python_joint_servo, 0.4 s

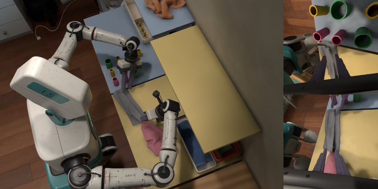R joints 78 20 -87 84 111 -80 -31, 390 26 74, -40 35 -85, 92 11 -39, 27. L joints 70 61 -80 99 -69 89 -42, 359 242 58, -38 -38 -85, 88 13 -45, 31. Torso joints 302. Base. Camera 267 -600 1515, 9 46 -88, 93 -35 -9
right.servo_j([1.368, 0.342, -1.516, 1.460, 1.930, -1.396, -0.546])
right.gripper.move(0.027)
left.servo_j([1.225, 1.072, -1.401, 1.727, -1.198, 1.551, -0.730])
left.gripper.move(0.031)
torso.move(0.302)
base.move(0.000, 0.000, 0.000)

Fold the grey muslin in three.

right.servo_j([1.414, 0.508, -1.512, 1.746, 1.789, -1.254, -0.337])
left.servo_j([1.248, 1.128, -1.351, 1.814, -1.206, 1.497, -0.740])
left.gripper.move(0.032)
